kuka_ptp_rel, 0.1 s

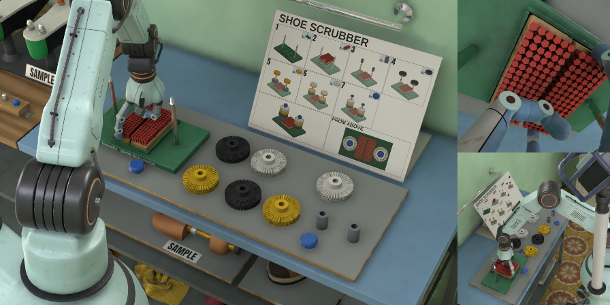R joints -34 44 95 -5 35 -62, 419 308 65, -1 2 -100, -17 99 3, 107, tips 0 27 97, 67 38 146, -71 40 145. Torso joints 280. Base. Camera -464 -836 1274, 52 52 -68, 68 -73 -4

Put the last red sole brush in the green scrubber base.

GRIP(114.6)
SET_index({index_x 6.6, index_y 2.9, index_z -2.6})
SET_middle({middle_x -6.8, middle_y 3.5, middle_z -3.6})
